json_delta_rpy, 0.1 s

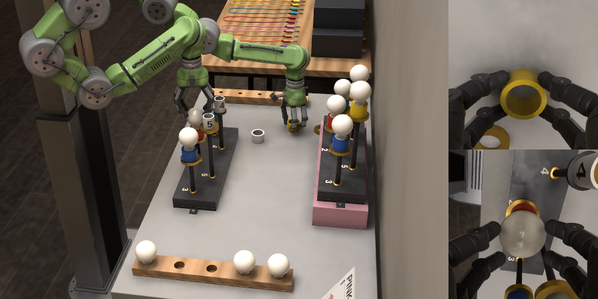R 308 -38 221, 0 0 -100, 98 20 0, 43, tips 18 -29 146, 18 30 147, -18 29 147, -18 -27 147. L 584 238 27, -1 0 -100, -50 87 0, 27, tips 19 21 146, 18 -21 146, -18 -21 146, -18 22 146. Base. Camera 729 -1550 1121, -18 81 -56, 98 19 -4

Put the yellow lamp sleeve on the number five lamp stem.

{"right": {"position": {"x": 8.4, "y": 0.9, "z": 10.6}, "rotation": {"roll": 0.0, "pitch": 0.0, "yaw": 0.5}, "grip": 0.49, "thumb": {"thumb_x": 0.0, "thumb_y": -2.6, "thumb_z": -0.1}, "index": {"index_x": 0.0, "index_y": 2.6, "index_z": -0.1}, "middle": {"middle_x": 0.0, "middle_y": 2.3, "middle_z": 0.0}, "ring": {"ring_x": 0.0, "ring_y": -2.9, "ring_z": -0.1}}, "left": {"position": {"x": -0.2, "y": -0.3, "z": 0.2}, "grip": 0.07, "thumb": {"thumb_x": 0.0, "thumb_y": -1.3, "thumb_z": 0.0}, "index": {"index_x": 0.0, "index_y": 1.3, "index_z": -0.5}, "middle": {"middle_x": 0.0, "middle_y": 1.2, "middle_z": -0.4}, "ring": {"ring_x": 0.0, "ring_y": -1.4, "ring_z": -0.3}}}
